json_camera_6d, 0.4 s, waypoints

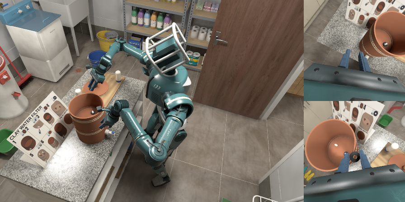R -406 -90 1388, -54 77 34, -55 -63 55, 30. L -281 132 1176, -62 52 59, 5 -73 68, 26. Base. Camera 2116, 5 -68 -73
{"right": {"position": [-0.406, -0.090, 1.388], "rotation": [-0.632, -0.111, -0.767, -0.552, -0.630, 0.547], "gripper": 0.030}, "left": {"position": [-0.281, 0.132, 1.176], "rotation": [-0.787, -0.449, -0.423, 0.047, -0.728, 0.684], "gripper": 0.026}, "base": [0.000, 0.000, 0.000]}

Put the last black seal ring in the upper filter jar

{"right": {"position": [-0.401, -0.018, 1.325], "rotation": [-0.539, -0.006, -0.843, -0.700, -0.553, 0.452], "gripper": 0.020}, "left": {"position": [-0.281, 0.132, 1.176], "rotation": [-0.787, -0.449, -0.424, 0.047, -0.729, 0.683], "gripper": 0.026}, "base": [0.000, 0.000, 0.000]}
